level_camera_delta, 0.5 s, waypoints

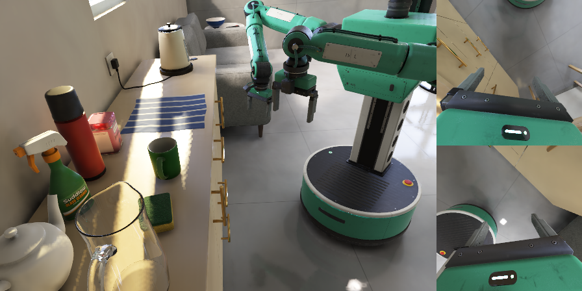R 151 667 1265, -7 100 3, -74 -7 67, 97. L 196 423 779, 0 100 0, 70 0 -71, 110. Camera 1318, -4 56 83, 100 7 0

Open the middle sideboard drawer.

R494642486504492513481 L500500500
